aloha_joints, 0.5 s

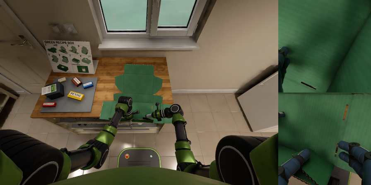R joints 3 -12 92 60 -86 61, 407 -93 876, 23 35 -91, 23 -93 -30, 52, tips 0 -35 146, 12 34 147, -12 35 147. L joints -20 2 77 18 -106 32, 408 77 824, 16 1 -99, -97 -21 -16, 126, tips 0 76 146, 12 -74 147, -12 -74 146. Torso joints 783. Base. Head 0 60. Camera 95 -1 1772, 50 0 -86, 0 -100 0
[-0.347, 0.043, 1.352, 0.306, -1.842, 0.562, 1.00, 0.000, 0.076, 0.146, 0.012, -0.074, 0.147, -0.012, -0.074, 0.146, 0.053, -0.203, 1.610, 1.045, -1.508, 1.070, 0.42, 0.000, -0.035, 0.146, 0.012, 0.034, 0.147, -0.012, 0.035, 0.147, 0.783, 0.000, 0.000, 0.000, -0.001, 1.046]

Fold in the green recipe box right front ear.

[-0.330, 0.077, 1.279, 0.326, -1.863, 0.542, 0.93, 0.000, 0.075, 0.146, 0.012, -0.064, 0.150, -0.012, -0.058, 0.151, 0.231, -0.130, 1.545, 1.017, -1.663, 0.986, 0.42, 0.000, -0.036, 0.145, 0.012, 0.034, 0.147, -0.012, 0.034, 0.147, 0.782, 0.000, 0.000, 0.000, -0.003, 1.046]
